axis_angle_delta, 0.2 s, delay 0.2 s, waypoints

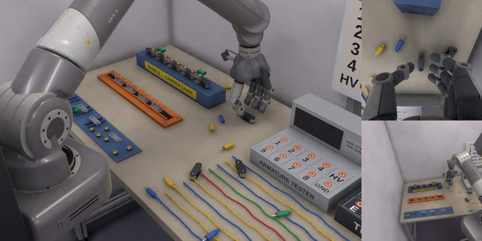R 728 -64 851, 5 -1 -100, 97 -23 5, 37, tips 0 -31 176, 30 29 178, 0 30 178, -30 29 178. Camera -289 -621 1557, 65 52 -55, 61 -79 -3

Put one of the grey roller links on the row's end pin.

position: 0.1 0.0 -1.1; rotation: 0.09 -0.11 0.99 1.0; gripper: 1.2; thumb: 0.0 1.3 0.0; index: 0.0 -1.4 0.0; middle: 0.0 -1.4 0.0; ring: 0.0 -1.3 0.0
